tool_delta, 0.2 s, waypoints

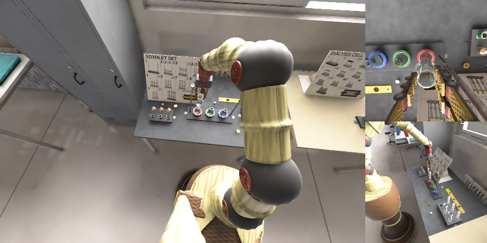R 118 770 530, 0 100 0, -99 0 10, 34. Base. Camera 1736, 0 91 41, 100 0 0

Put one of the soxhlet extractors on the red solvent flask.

R501500505500500500497 B500500500
